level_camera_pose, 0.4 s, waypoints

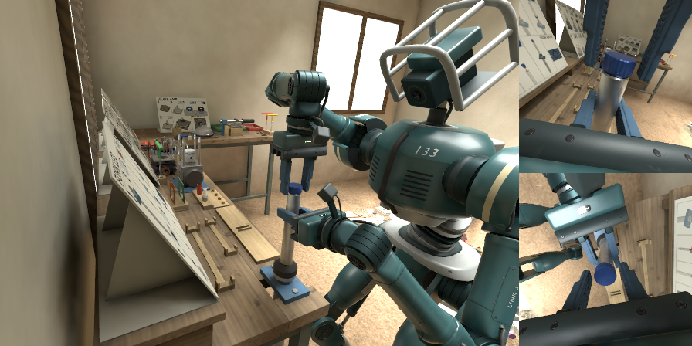R 93 224 560, 0 100 0, -88 0 -47, 45. L 87 290 569, -55 14 83, 83 0 55, 30. Base. Camera 488, 2 33 94, 100 -7 0
R523556390500600500412500453045 L522573392445514583583500555030 B500500500

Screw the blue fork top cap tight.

R524556390499600501484501401045 L522573392445514583583500555001
